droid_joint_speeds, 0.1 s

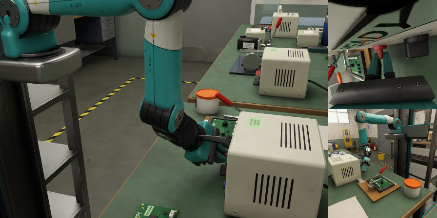R joints 9 77 114 -47 -36 -17, 673 -5 45, 56 51 -66, 0 -79 -61, 9. Torso joints 832. Camera 780 -763 495, -30 87 -39, 95 32 -2

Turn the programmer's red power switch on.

[0.19, 0.19, -0.15, -0.43, 0.22, -0.17, 1.00, 0.000]
